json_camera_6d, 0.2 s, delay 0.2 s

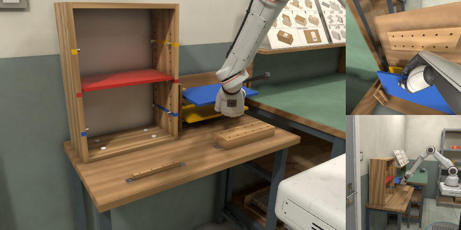R 260 -78 1191, 18 -30 94, 3 95 30, 5, tips 21 53 177, 29 81 178, 5 79 178, -18 77 173, -39 76 154. Base. Camera 480, 0 -94 -35
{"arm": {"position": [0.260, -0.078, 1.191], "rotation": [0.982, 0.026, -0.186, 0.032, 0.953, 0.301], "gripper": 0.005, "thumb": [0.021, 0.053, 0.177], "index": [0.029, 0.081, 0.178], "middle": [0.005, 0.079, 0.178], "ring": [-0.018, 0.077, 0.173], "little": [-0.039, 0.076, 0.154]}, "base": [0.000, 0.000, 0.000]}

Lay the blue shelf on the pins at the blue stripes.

{"arm": {"position": [0.288, -0.065, 1.147], "rotation": [0.982, 0.034, -0.187, 0.025, 0.952, 0.305], "gripper": 0.000, "thumb": [0.027, 0.096, 0.156], "index": [0.028, 0.059, 0.169], "middle": [0.007, 0.067, 0.172], "ring": [-0.017, 0.070, 0.170], "little": [-0.039, 0.075, 0.154]}, "base": [0.000, 0.000, 0.000]}
